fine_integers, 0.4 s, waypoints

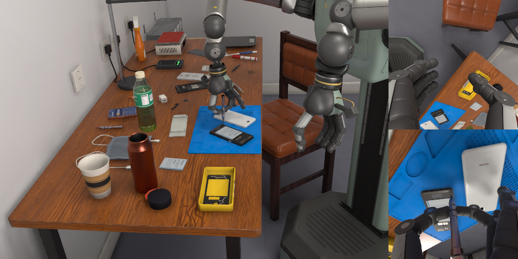R 441 -238 60, -4 11 -99, -95 -32 0, 5, tips 0 -13 129, 23 81 144, 0 10 131, -23 81 144. L 472 291 216, 18 0 -98, 98 -2 18, 52, tips 0 36 145, 23 -34 146, 0 -34 146, -23 -34 146. Base. Camera 1056 971 770, -33 -80 -49, -90 42 -8
44133,-23826,5957,-24895,17950,1478,505,0,-1286,12880,2303,8099,14428,0,989,13059,-2303,8098,14429,47195,29114,21633,21436,21119,2022,5249,0,3591,14520,2303,-3420,14641,0,-3428,14648,-2303,-3447,14624,0,0,0

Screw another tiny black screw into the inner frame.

44080,-23559,5795,-19146,23753,1182,0,0,901,11200,2303,8152,14386,0,-2319,9776,-2303,8152,14387,47206,29089,21632,21434,21123,2017,5233,0,3600,14512,2303,-3430,14634,0,-3405,14656,-2303,-3428,14670,10,-1,1
